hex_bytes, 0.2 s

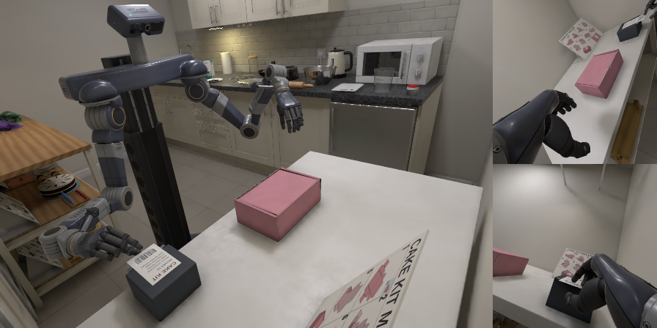R -326 469 521, 86 50 -8, 44 -82 -38, 11, tips 15 28 124, 15 65 126, 6 43 75, -10 40 66, -22 39 59. L 118 373 1021, 4 98 -17, -22 18 96, 72, tips 15 -3 124, 21 -90 125, 4 -91 125, -13 -91 122, -27 -93 108. Base. Camera 546, -5 45 89, 99 11 0

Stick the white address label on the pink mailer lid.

7A1856899800800800EDC80180E8068017EA8068018017F38008007F18008008008008008008008008003E9800800800800800800800800800800800800800800800800800800
